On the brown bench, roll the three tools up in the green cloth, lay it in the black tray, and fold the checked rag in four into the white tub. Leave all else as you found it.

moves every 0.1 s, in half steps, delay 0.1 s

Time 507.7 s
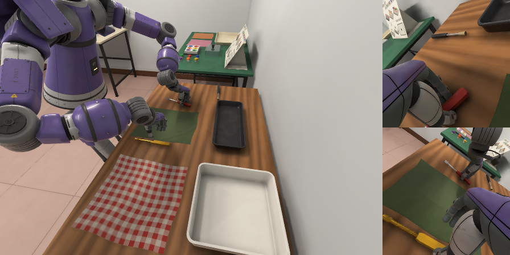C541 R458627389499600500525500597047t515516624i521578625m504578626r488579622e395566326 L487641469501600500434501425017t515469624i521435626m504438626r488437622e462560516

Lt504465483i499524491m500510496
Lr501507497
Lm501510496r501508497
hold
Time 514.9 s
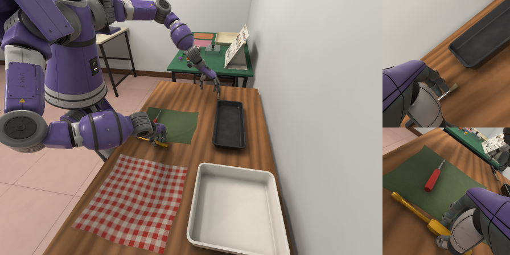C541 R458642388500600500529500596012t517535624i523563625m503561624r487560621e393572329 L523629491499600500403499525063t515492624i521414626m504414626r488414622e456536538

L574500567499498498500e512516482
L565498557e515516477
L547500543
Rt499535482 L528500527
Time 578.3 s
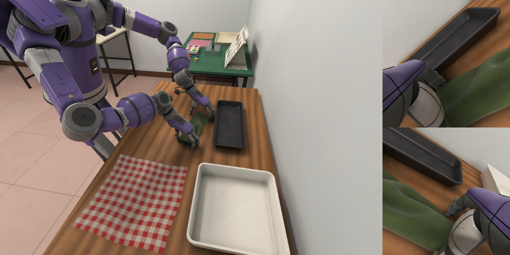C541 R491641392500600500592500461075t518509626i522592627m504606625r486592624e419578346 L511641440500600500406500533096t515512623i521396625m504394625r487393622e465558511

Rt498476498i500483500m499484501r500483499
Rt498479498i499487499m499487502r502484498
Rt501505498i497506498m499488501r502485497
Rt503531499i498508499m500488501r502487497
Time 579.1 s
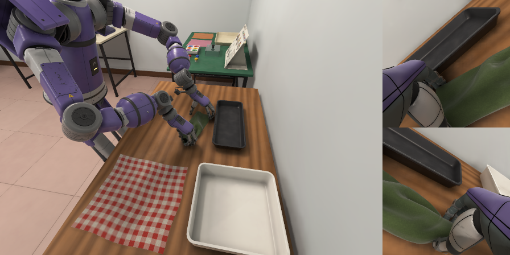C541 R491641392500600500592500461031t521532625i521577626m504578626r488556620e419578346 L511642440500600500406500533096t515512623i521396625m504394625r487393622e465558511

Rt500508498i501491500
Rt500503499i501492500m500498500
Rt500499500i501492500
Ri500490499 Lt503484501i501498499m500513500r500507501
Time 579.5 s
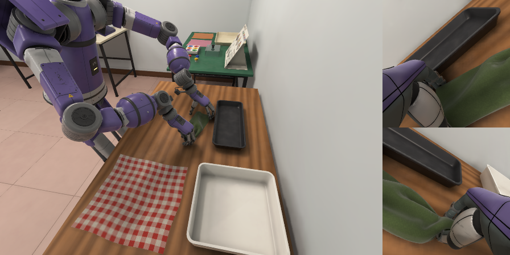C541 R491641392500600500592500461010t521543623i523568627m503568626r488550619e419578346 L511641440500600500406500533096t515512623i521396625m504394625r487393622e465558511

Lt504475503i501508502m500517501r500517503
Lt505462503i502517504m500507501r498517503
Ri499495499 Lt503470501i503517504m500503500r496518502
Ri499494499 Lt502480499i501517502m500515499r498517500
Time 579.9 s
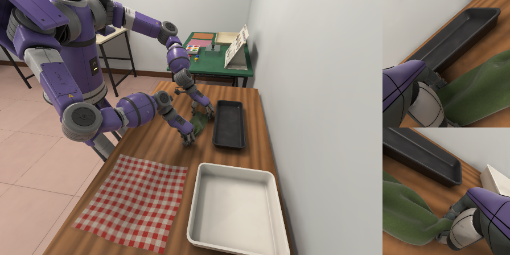C541 R491641392500600500592500461007t521541623i523559626m503568626r488550619e419578346 L511641440500600500406500533068t518490626i522406628m504407626r487407624e465558511

Ri499494499 Lt498515498i500518501m500513501r500517499
Ri499493498 Lt499514498i499518499m499512501r502517498
Ri499493498 Lt501498499i498492499m499511501r502516497
Ri499493498 Lt503473498i498492499m500512500r502515497
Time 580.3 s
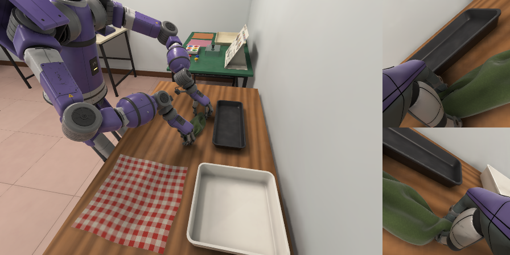C541 R491641392500600500592500461007t521540624i523557627m503568626r488550619e419578346 L511641439501600500406501533049t519486626i523425629m503419627r485428624e465558511

Ri499493498m500498500 Lt502476499i499492499m501512499r502513496
Ri499493498m500496500 Lt501482498i500517498m501512498r502512496
Ri499492498m500494500 Lm501512498
Rm500495499 Lm500512497
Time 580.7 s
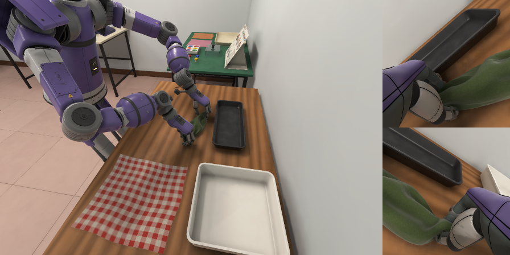C541 R491641392500600500592500461007t521539624i522555626m503566626r488550619e419578346 L511641440501600500406501533021t521463625i522420628m504433626r488445619e465558511

Ri499492498m500496500 Lm500512497
Rm500495499 Li500508498m500509497
Ri499492497 Li500510498
Ri499492497 Li500511497
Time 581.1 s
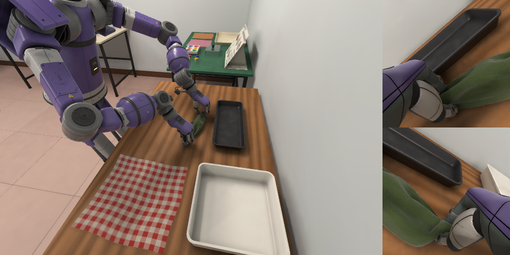C541 R491641392500600500592500461004t521538624i522554627m503560626r488550619e419578346 L511641440501600500406501533005t521461624i522433628m504448623r489449618e465558511

Ri499492497 Li499511497
Li499511497
Ri499491497 Li499510497
hold
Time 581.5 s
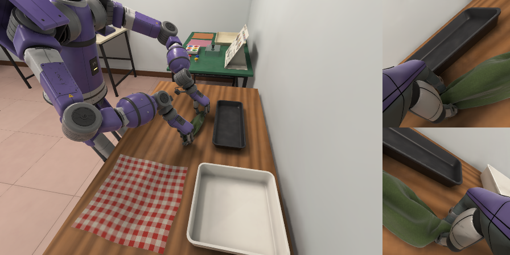C541 R491641392500600500592500461003t521537624i522553626m503558625r488550619e419578346 L511641440500600500406500533001t521461624i522441626m504450622r489449618e465558511

Lt501496499
hold
hold
hold
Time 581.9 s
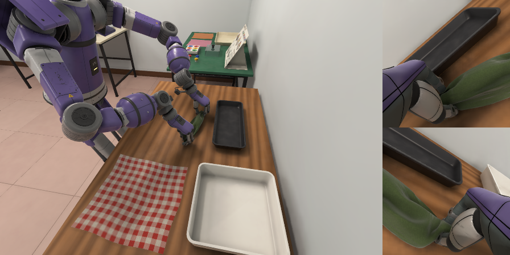C541 R491641392500600500592500461003t521537625i523553626m503558625r488550619e419578346 L511641440500600500406500533001t521462625i522444625m504450622r489449618e465558511

Rt494500500i498497499m501496500r500502503 Lt494500499i499499500m500498503r499497504
Rr500501503 Lm500499503r499498504
Rm501495500r500499502 Lt495499500m500500503r499499503
Rm500495500r500496500 Lt498501500m500503501r500504500
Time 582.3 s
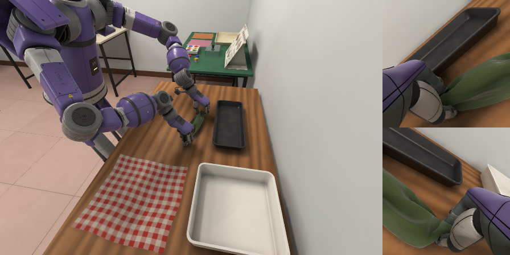C541 R491641392500600500592500461003t518536625i522552626m504555625r488552621e419578346 L511641440500600500406500533002t517463624i521443625m504448624r488447621e465558511

Rm500495500r500495500 Lm500504500r500506500
Rm500495500 Lt500497499i500502499m500500499r500503500
Rt499505499i500496499m500499499 Lt502481493i500510496m500503497
Rt500521493i499487495m500495497 Lt504468485i499518493m501507496
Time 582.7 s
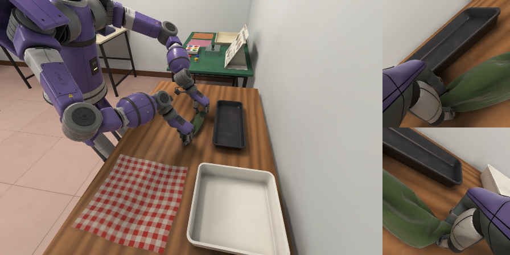C541 R491641392500600500592500461002t517535625i521552626m504551626r488548622e419578346 L511641440500600500406500533001t515463624i521442625m504451625r488451622e465558511

Rt503535484i498479490m501491494 Lt505464479i499521490m501510494
Rt504542477i497475487m501488493 Lt505465480m501510495
R500500500 L500498500
R500494500 L502492499
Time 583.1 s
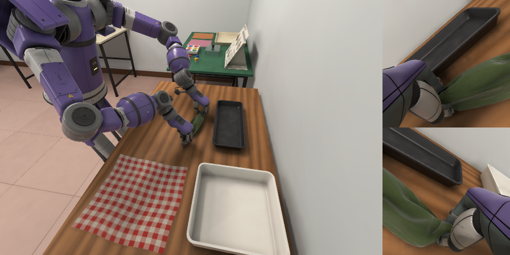C541 R491641392500600500592500461000t517537625i521552626m505551625r488546622e419578346 L511641440500600500406500533000t515458623i519444625m504451624r487451622e465558511

R502482499498500499500i497474486m501488493 L502482499499502498500t505465480i501522490r500501500
R504466499 L502468499499504498500
R502454501499500496500 L501456498499504498500
R502446501499500496500e509480487 L503446497499504496500
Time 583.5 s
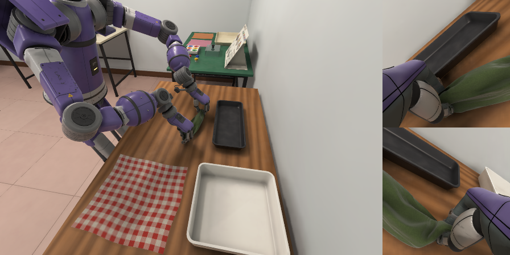C541 R491638392500600499592500461000t517538625i522552626m506551625r488546622e419577345 L511638440501600500406501534000t515458623i519443625m504451624r487452622e465556513

R502446499499500496500i496474487 L503446497499506496500
R502448499499500496500 L503448497499506496500
R502456499 L501454498498504499500e505470511
R502468501499500498500 L502468499498504499500
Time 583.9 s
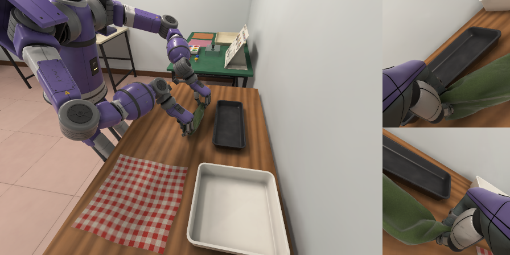C541 R492626392504600499592496461000t517538625i522552626m506551625r488546622e420573343 L512626439504600499408504538000t515458623i520443625m504451624r487452622e466550516

R502480499 L502482499
L500492500
R500498500
hold
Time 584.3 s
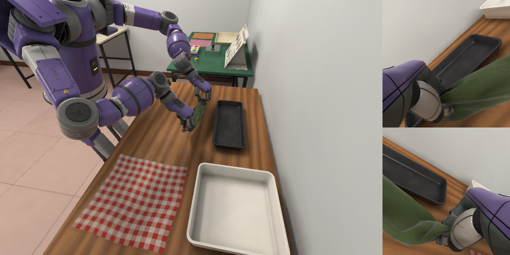C541 R492621392505600498592495461000t517538625i522552626m506551625r488546622e421572342 L512621439505600498408505539000t516458623i520443625m504451624r487452622e466547517

hold
R507500502 L505500503500498500500
R518498505498496499500 L512500507499496498500
R536498511497492497500 L522498513499492496500
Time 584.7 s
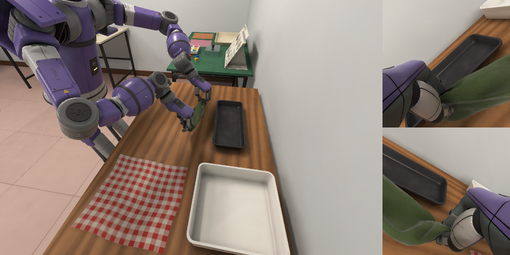C541 R493621393504600498592495461000t517538625i522552626m506551625r488546622e421572342 L512621439505600498408505539000t516458623i520443625m504451624r487452622e466547517

R552496515498488494500 L532496520499488496500
R567494517498486494500e533488522 L542494526498486494500
R576494519498484494500e538486527 L549494528498484492500
R580494519498484492500e538488531 L552494529498484492500
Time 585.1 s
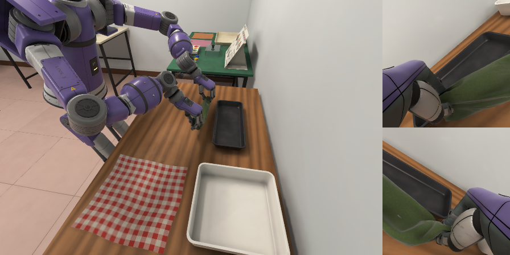C541 R503620395508600497595492469000t517538625i522552626m506551625r488546622e427571347 L519620443508600497405509531000t515457623i520443625m504452624r487452622e466547518

R580494519497484490500e536490532 L553496527498484492500
R580496513499486490500 L555496520497486490500
R579500507500488492500 L559500513498488492500m501510495
R579502499499492490500 L566502505498492492500
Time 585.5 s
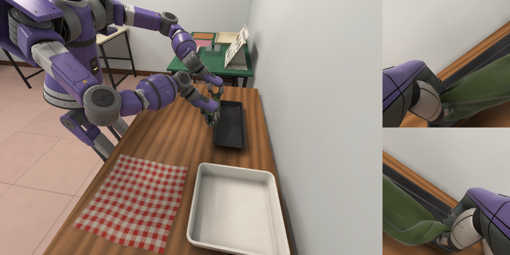C541 R521620400514599497597486480000t518538625i522552626m507551625r488546622e435568354 L531619449515599497403515520000t515457623i520443625m504452624r487452622e466548517

R575506494499496490500 L567506496499496490500e512506459
R566508490499498490500 L564508491499498490500e513506455
R558510490498500492500 L557510488498500492500i500523489
R542524493498500494500 L540524493498500494500
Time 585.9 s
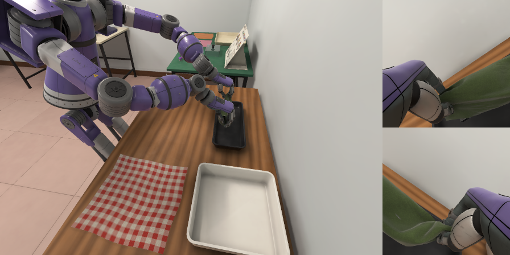C541 R538620399520598497597480484000t518538625i522552626m507551625r488546622e441567363 L546620448521598497403521515000t515457623i520443625m504452624r487452622e468550509

R528536495500500494500 L528536496
R508548498 L510546497
R496552501 L496552499
R490552501501500502500 L488552501
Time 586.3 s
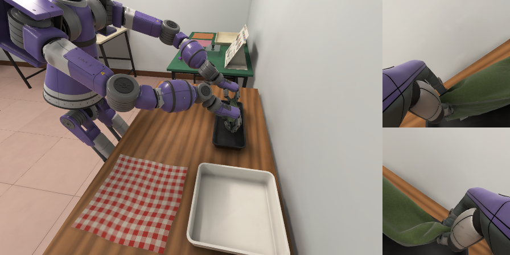C541 R544627398523597496596477484000t518538625i522552626m507551625r488546622e444568371 L553626448523597496404523515000t516457623i520443625m504452624r487452622e469555501

R488544501e497510513 L488544503500500500500
R488534501 L490532503
R490524503 L492522500501500502500
L494512500
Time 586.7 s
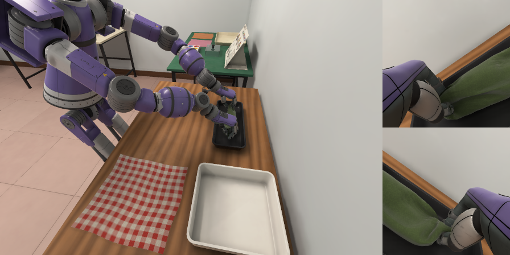C541 R542638398522597497596477484000t518538625i522552626m507551625r488546622e442571374 L550637448523597496404523515000t516457623i520443625m504452624r487452622e466561499

R500502500 L498504501
hold
hold
hold
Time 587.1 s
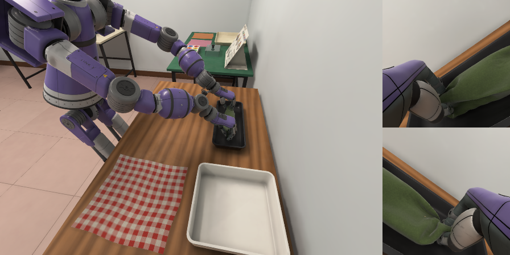C541 R541639398522597497596477484000t518538625i522552626m507551625r488546622e442572374 L550639448522597496404522515000t516457623i520443625m504452624r487452622e466562498

hold
hold
hold
hold
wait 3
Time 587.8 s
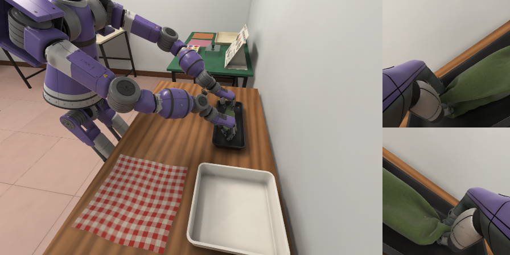C541 R541639398522597497596477484000t518538625i522552626m507551625r488546622e442572374 L550639448522597496404522515000t516457623i520443625m504452624r487452622e466562498

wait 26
Rt502534483i497480490m498492495r499504501 Lt504472484i500518492m501505496r500497501
Rt499510495i499499498m498508499r499515502 Lt501495496i501501498m500489500r499485502
R500498500t498483500i499521500m498524501r499525501 Lt499522501i500482500m500474501r499474502
Rt498474500i499526499m500527500r500526500 L500498500t498530502i499478500m500472501r500473500
R500500500t498471501i499526499m500522500r501517499 Lt499532503i499477501m500479501r501485498
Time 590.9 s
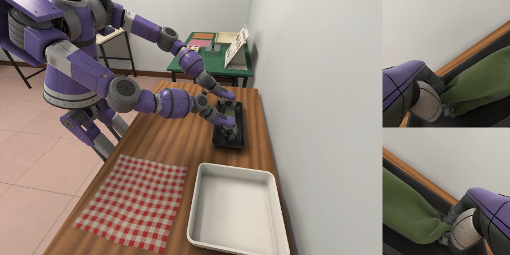C541 R541639398522597497596477484004t516539623i521556626m504559625r487560623e442572374 L550639448522597496404522515002t516458622i522440624m504442624r487439624e466562498

Rt499485500i500513499m500510499r501510499 L500500500t500516500i500490500m500490500r501491498
Rt500496500i500504500m500503500r500506499 Lt500505500
Rt500499500
hold
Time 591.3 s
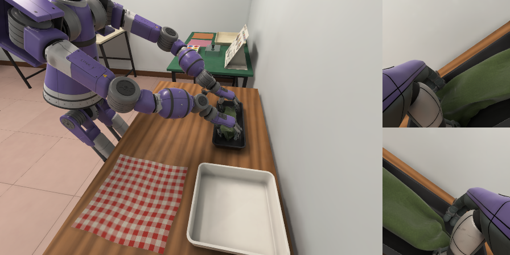C541 R541639398522597497596477484052t515514624i521580625m504580625r488578622e442572374 L550638448522597496404522515051t515486624i521420625m504421625r488421622e466562498

Lr500499500
hold
R500500500t501499500 L500500500
R500498500 L500498500
R502494499 L502496501
R502488499 L502488501
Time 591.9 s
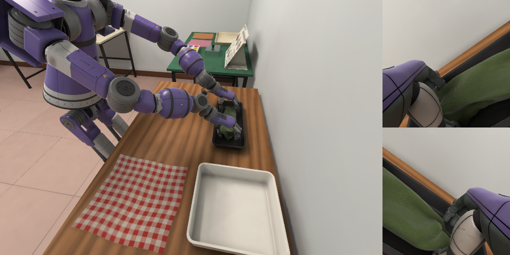C541 R541639398522597497596478484052t515514624i521580626m504580625r487580622e442572374 L549638448522598496404522516051t515486624i521420625m504420625r488420622e466561499

R500480500501500502500 L500480500e507482509
R500466500 L498466501t500499500
R500446500 L500448500501500502500
R489438499499500504500 L491438505501500504500
